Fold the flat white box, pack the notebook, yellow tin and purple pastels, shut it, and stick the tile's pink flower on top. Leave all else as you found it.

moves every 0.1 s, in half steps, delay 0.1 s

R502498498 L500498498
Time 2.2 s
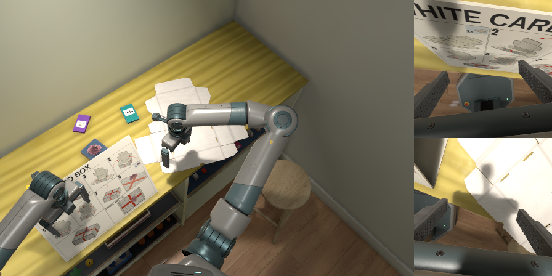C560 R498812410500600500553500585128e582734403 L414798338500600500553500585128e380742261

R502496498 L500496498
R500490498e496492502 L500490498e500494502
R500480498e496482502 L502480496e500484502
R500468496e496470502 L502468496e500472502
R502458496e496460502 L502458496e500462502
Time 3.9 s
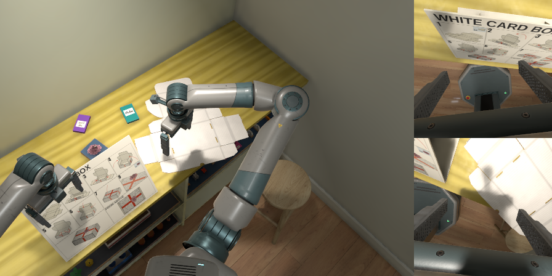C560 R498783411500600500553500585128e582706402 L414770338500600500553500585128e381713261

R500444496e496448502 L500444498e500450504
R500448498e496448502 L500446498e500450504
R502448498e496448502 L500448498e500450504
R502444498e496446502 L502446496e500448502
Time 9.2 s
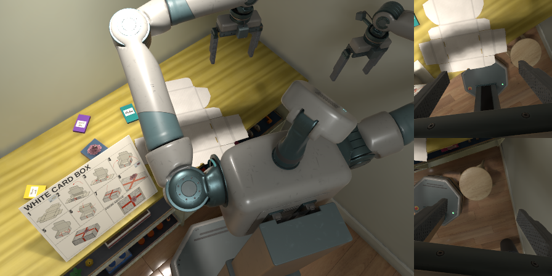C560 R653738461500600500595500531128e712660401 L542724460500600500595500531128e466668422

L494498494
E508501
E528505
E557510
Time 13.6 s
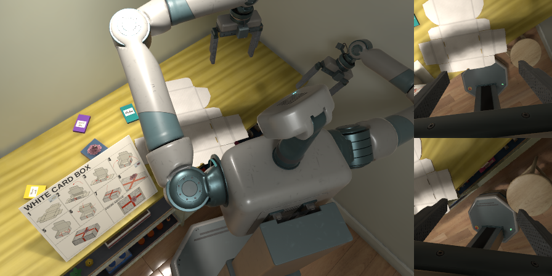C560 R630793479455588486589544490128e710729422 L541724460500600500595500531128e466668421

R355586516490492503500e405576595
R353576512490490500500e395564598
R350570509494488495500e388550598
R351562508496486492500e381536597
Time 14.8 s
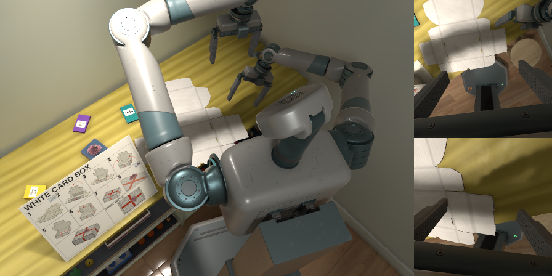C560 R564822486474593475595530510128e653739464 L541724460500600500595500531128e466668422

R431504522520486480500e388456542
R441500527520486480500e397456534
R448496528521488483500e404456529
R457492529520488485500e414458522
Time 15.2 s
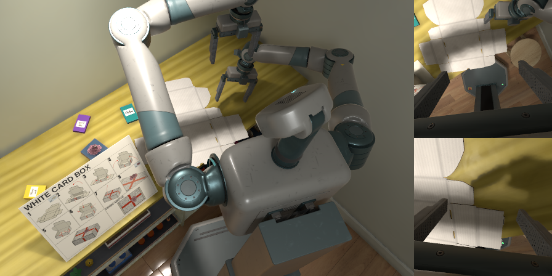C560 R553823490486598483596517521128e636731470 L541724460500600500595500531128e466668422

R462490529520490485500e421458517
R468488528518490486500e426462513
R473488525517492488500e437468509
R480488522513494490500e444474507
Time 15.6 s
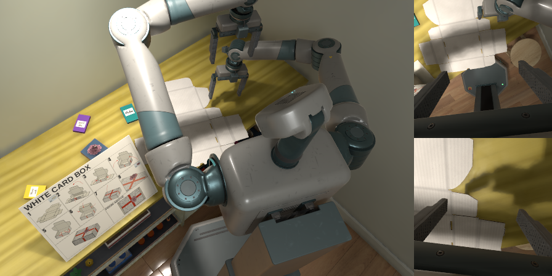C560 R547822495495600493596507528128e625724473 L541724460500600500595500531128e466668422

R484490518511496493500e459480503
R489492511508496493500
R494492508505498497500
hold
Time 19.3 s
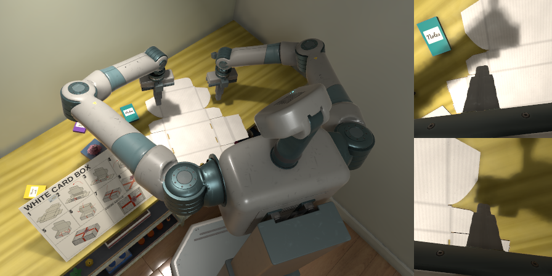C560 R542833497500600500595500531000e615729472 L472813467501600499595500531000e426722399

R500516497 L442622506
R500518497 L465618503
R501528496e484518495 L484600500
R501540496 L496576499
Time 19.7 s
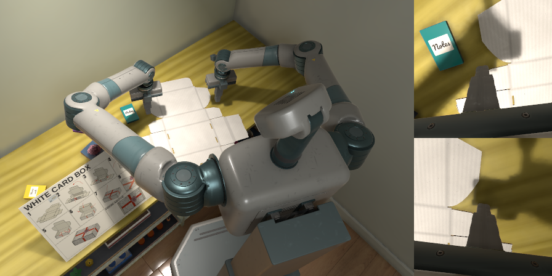C560 R541836497500600500595500531000e614731471 L462833468500600499595500531000e428732399

R502542497 L501552498
R501536498 L501536498
R501520498 L501522498
hold
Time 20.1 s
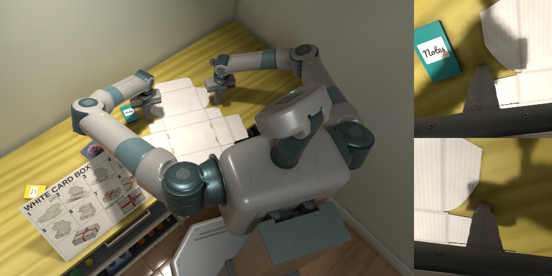C560 R541842496500600500595500531000e612734470 L462842468500600499595500531000e430737399

L503506500
R501512498500500500500 L503506500500500500500
hold
hold
hold
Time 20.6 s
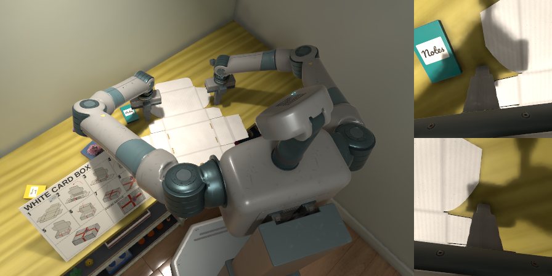C560 R541842496500600501595500531000e612735470 L462842468500600500595500531000e430737399

R484508488 L522502502
R469506481497500500500 L536500503
R466506478 L540500504
hold
hold
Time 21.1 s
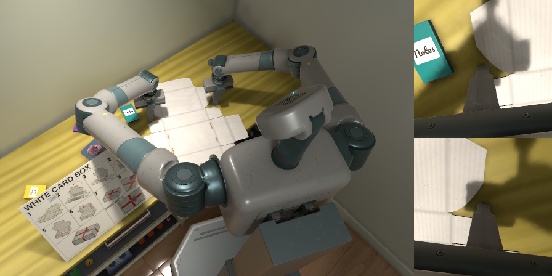C560 R539842495501600500595499530000e609735470 L466842469499600500595501531000e432737401

hold
hold
hold
R487502487 L508498496
R482498484 L512496497e507496508
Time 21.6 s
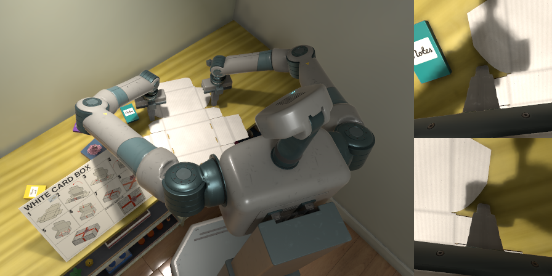C560 R538842495501600500595499530000e609735470 L466842469500600500595500531000e432737401

R481498482 L512498497e508496509
R487496490 L512498501
R502496507 L514498514
R516496525 L522498530
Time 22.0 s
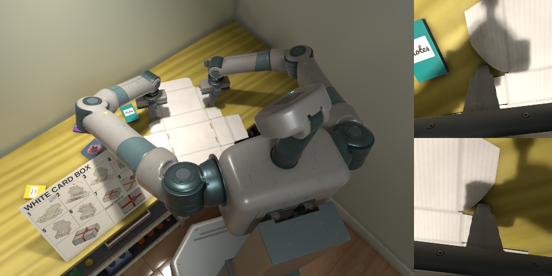C560 R535841493500600500595500531000e607735470 L468842469500600500595500531000e433737402

R532498550 L532498553
R542500566 L540498572
R549500580e503504500 L548498584
R551498584 L550498588
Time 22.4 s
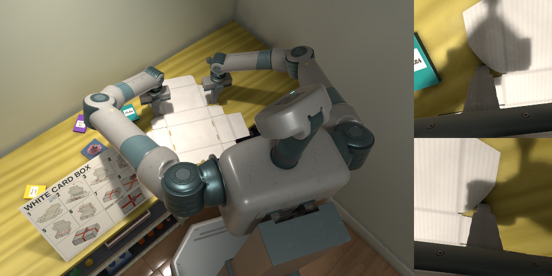C560 R539841501500600499595500531000e609736470 L473842478500600500595500531000e442739409

R552498586 L551498591
R550498585 L549498590
R549498584 L548498591
R547498580 L547498585
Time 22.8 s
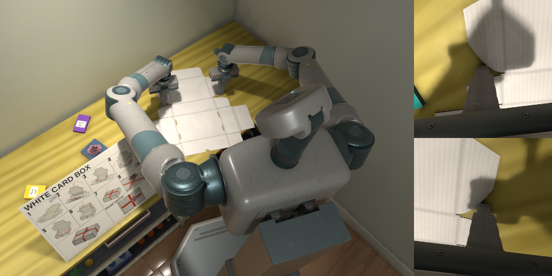C560 R548841516500600499595500531000e609737469 L480842493500600499595500531000e459741420

R539498564 L538498571
R530498546 L529498551
R516498525 L517498526
R507498511
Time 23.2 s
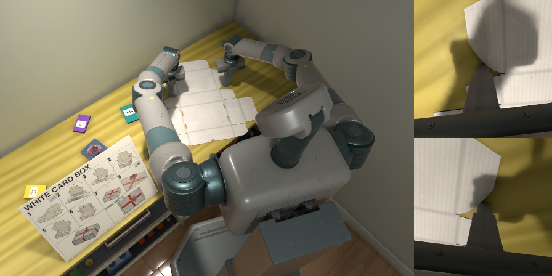C560 R554841526500600499595501531000e606739468 L486842505500600499595500531000e477743426

hold
hold
hold
R532484498 L484490488501502498500
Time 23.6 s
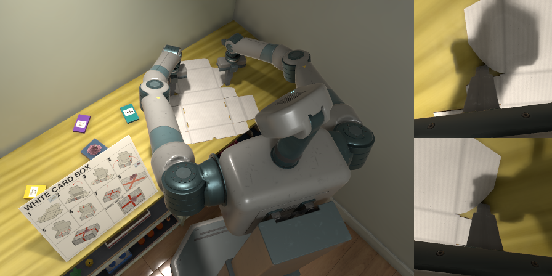C560 R555841528500600499595500531000e606739468 L487842506500600500595500531000e478743427

R563474494 L468484480
R579474478503500500500e602466519 L453478473501504498500e434482484
R566486455502498501500 L453476466500504500500
R548498439 L456486443502512501500
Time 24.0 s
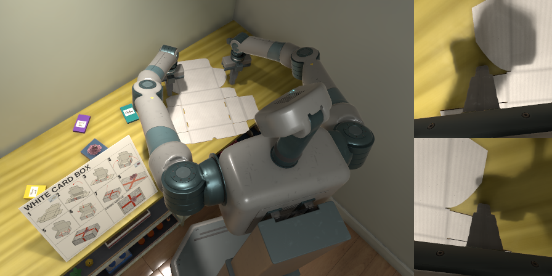C560 R563839526500600500595500531000e621734471 L482841504500600500595500530000e467741424

R539504437500496500500 L461498416503520500500
R527512450 L473514418501520498500
R510520467 L489522446
R500520484 L503522477498506499500
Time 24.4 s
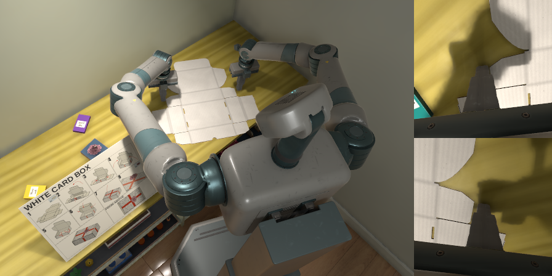C560 R569840517500600501594500533000e631733471 L476841492500600501598500521000e452739416

hold
hold
hold
R492502497 L517502501
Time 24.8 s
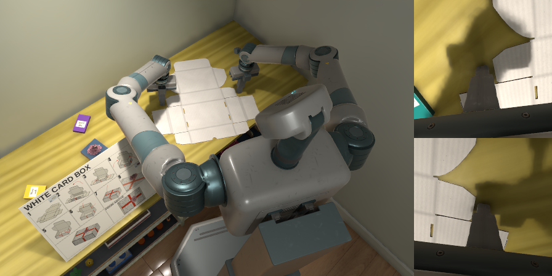C560 R569842516500600501594500533000e630734470 L476842491500600501598500519000e452740416

R484500495 L528502504
R482500494 L529500505
R485498496502500501500 L522498504
R494490498513500506500 L512490501515498504500
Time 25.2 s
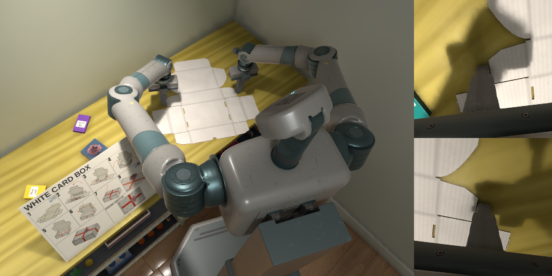C560 R567841516501600501595499533000e628734471 L479842492500600500598500519000e454740417

R494478498527502508500e539472502 L510478500528496507500
R489462494527514511500e543464503 L513462500530484503500
R481448488519526512500e533462503 L520448498522474497500
R468442485503524522500 L532442502514476483500
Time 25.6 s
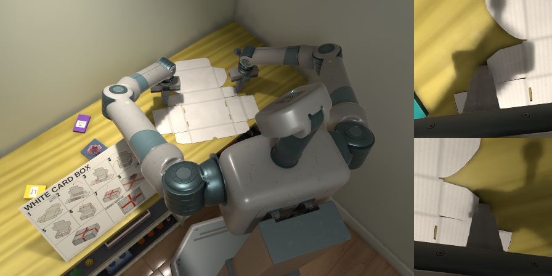C560 R567838516498599513596499529000e635729471 L480839492496599512597501524000e446737413

R458444485491514528500 L542444508505486471500e479486488
R450458486482500526500 L551460512498500468500e498498499
R446474485478492518500 L554476515489508471500e526504518
R446488485476488511500 L554490515484512478500e548514530
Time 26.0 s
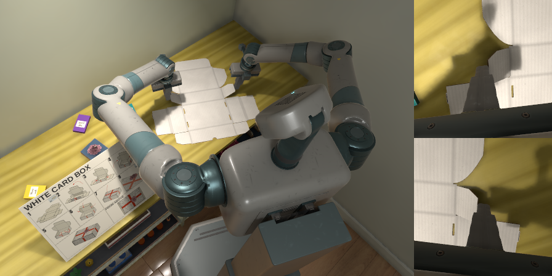C560 R562830514486599509597512521000e638727471 L485831493508599515594488531000e444735413

R450494486475488509500 L549494516484512482500
R442498483484490508500 L559500513488510486500
R433508478489494507500 L570508514496506489500
R430522476 L573522514
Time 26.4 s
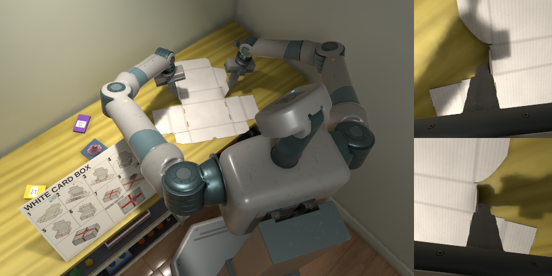C560 R553830512481598495595519525000e630731471 L494831496519598505595481526000e452737417

R436534478 L564534515
R450544483502500501500 L550544511
R464548487 L535548507
R479540491e462526493 L520538503
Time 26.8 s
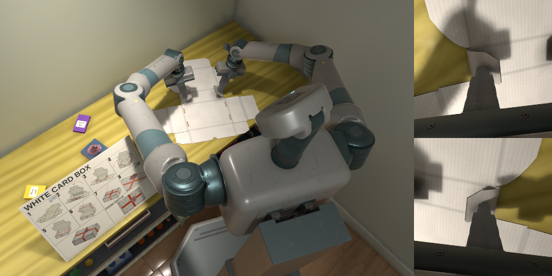C560 R542835509480598494594521526000e622736470 L505836498520598505594479525000e461742420

R489528494 L512528501
R495508496 L504508498
R500488497 L500490497
R514458501501500496500 L485458493499500504500e487470507
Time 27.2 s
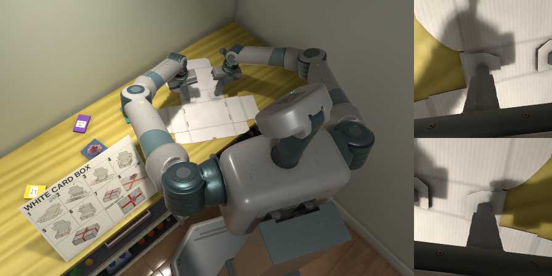C560 R541839508480598495594521526000e620737470 L506840499520598505594479525000e463744421

R535428507501500488500 L466428488497500510500
R570422517506500479500 L430420478494500521500
R592436522508500473500 L409436470492500527500
R579462519507500478500 L421462474493498522500
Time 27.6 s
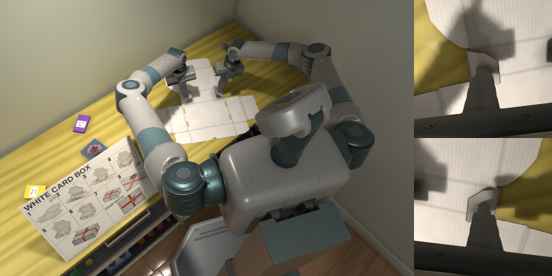C560 R547830510487599497596514526000e625729472 L500831497513599504596486526000e457735421

hold
L484494495499500504500
hold
hold
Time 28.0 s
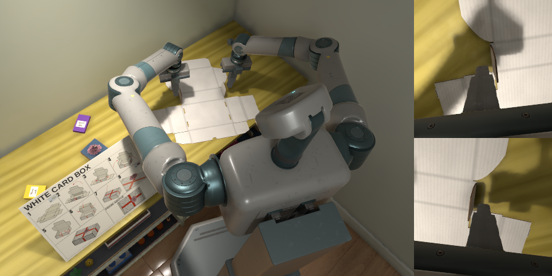C560 R555827513494600499596506526000e627726472 L492828495506600501596494526000e455733420

hold
hold
hold
L501496496
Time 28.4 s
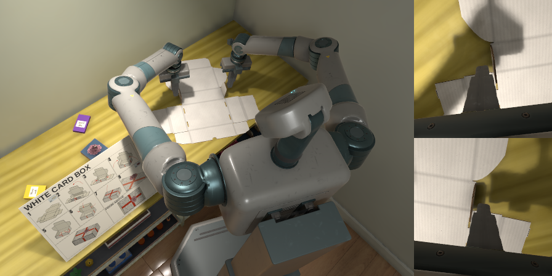C560 R555827512494600499596506526000e627726472 L492828495506600502596494526000e454733420

L502496494
hold
hold
hold
hold
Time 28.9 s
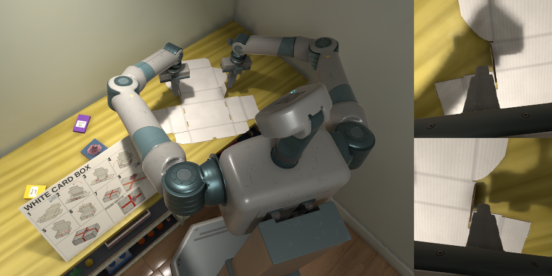C560 R555827512494600499596506526000e627726472 L492827495506600501596494526000e454733420

R517498475e512494501 L498500470499498502500
R534500448500502497500e533488500 L497500439
R557502415501504496500e566482496 L495502399499496504500e436486462
R570502392501506496500e579482493 L495502374499494504500
R578502378501506496500 L493504357499494504500
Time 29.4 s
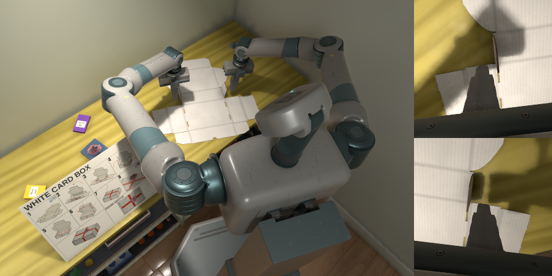C560 R561827504496600499597504525000e636723472 L492828485504600501596496527000e445730414

R580502375498506496500 L494504353498494503500
R580504375498506496500 L492506351498494503500
R579508377498506496500 L492510354498494503500
R574526383499504494500e563512478 L493526363498494503500e451512446
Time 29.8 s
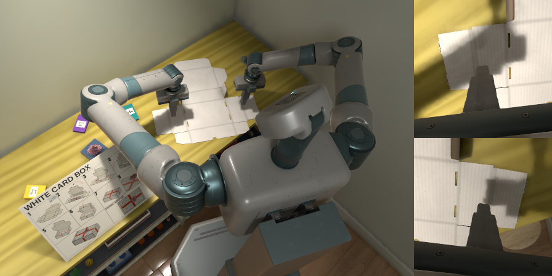C560 R574828484498600500598502522000e651722469 L491829461501600501595498531000e432730403

R564542395499504494500e545522482 L497544381498496503500
R541558428 L500560419
R521566460 L502566458
R504556485 L506554487
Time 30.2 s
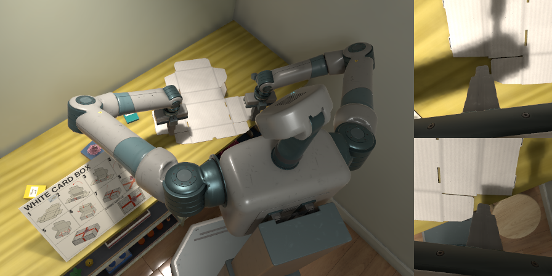C560 R583835469500600500598500520000e657726466 L490836443500600501594500533000e428734397

R497540495 L504540498
R497520498
L502508497
hold
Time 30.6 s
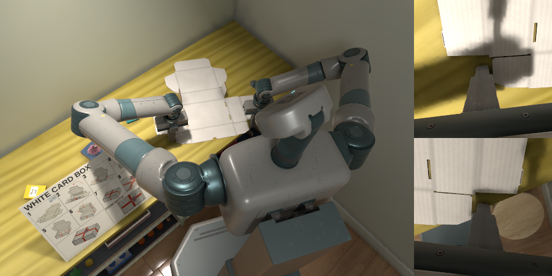C560 R583842468500600500598500520000e655730466 L491842443500600500594500533000e429738397

hold
R489500494 L509502502
R479500494 L516500505
R478500493 L518500506
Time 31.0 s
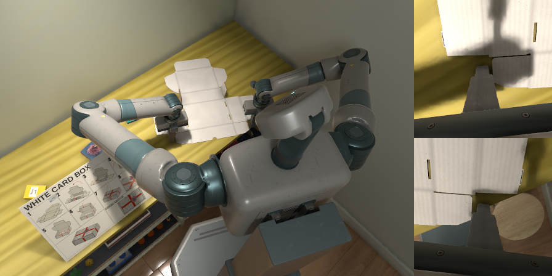C560 R583842468500600500598500519000e654730466 L491842443499600500594501533000e430738398

R484498495497500500500 L513498506497500498500
R491490498484500498500 L506490502485500496500
R491478498472498493500 L504478501473502492500
R487462500472486496500e470474515 L510462503473514489500
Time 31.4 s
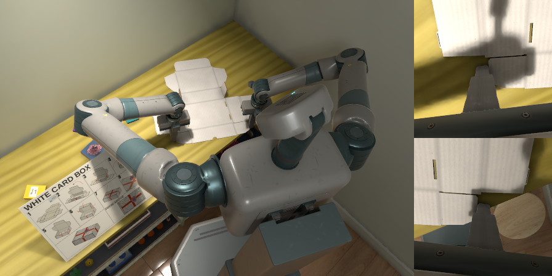C560 R581841467502600496598499519000e652730467 L493842444500600496594501533000e432738401

R480448497479472504500 L516450505481528488500
R469442491488474519500 L531442506498526480500
R457440487495486529500 L544442509509514472500e478482483
R451456484501500531500 L551456510518500474500e474492475
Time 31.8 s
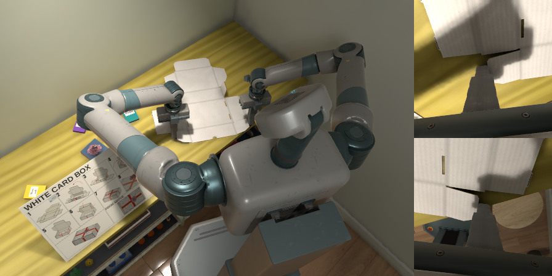C560 R579834467501599485595503531000e652725468 L494835445506599486598497521000e431734401

R447472484509508527500 L554472512523492480500e482498481
R447488484516510522500 L554488512524490489500
R450494486516512518500 L549494513525488491500
R442500483512510514500 L557500514518490494500
